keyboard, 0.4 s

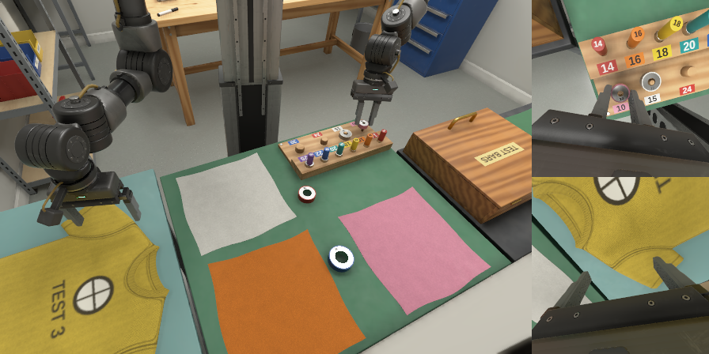R -330 527 325, 0 100 0, -99 0 -12, 110. L 324 553 706, -2 97 -26, -100 0 5, 31. Base. Camera 1406, 2 76 65, 100 -2 0

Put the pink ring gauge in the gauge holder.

L> d5 f4 w2 x6
